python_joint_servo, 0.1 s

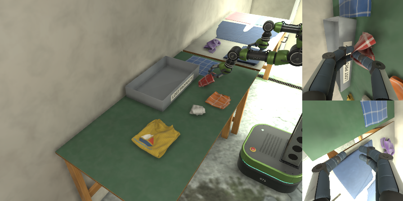R joints -9 -17 108 11 -93 20, 418 -151 132, 58 4 -81, 79 -24 56, 30, tips 0 -24 145, 12 23 147, -12 23 147. L joints 2 -5 89 1 -70 -3, 558 234 111, 80 0 -59, -59 0 -80, 0, tips 0 8 145, 12 -5 146, -12 -4 146. Torso joints 813. Base. Camera 31 1598 1004, 48 -61 -62, -80 -59 -4
right.servo_j([-0.166, -0.305, 1.892, 0.194, -1.618, 0.344])
right.gripper.move(0.030)
right.move_thumb(0.000, -0.024, 0.145)
right.move_index(0.012, 0.023, 0.147)
right.move_middle(-0.012, 0.023, 0.147)
left.servo_j([0.040, -0.090, 1.547, 0.013, -1.221, -0.044])
left.gripper.move(0.000)
left.move_thumb(0.000, 0.008, 0.145)
left.move_index(0.012, -0.005, 0.146)
left.move_middle(-0.012, -0.004, 0.146)
torso.move(0.813)
base.move(0.000, 0.000, 0.000)

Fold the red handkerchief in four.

right.move_middle(-0.012, 0.024, 0.147)
left.servo_j([0.040, -0.103, 1.512, 0.011, -1.162, -0.044])
left.move_thumb(0.000, -0.006, 0.138)
left.move_index(0.012, 0.007, 0.141)
left.move_middle(-0.012, 0.006, 0.141)
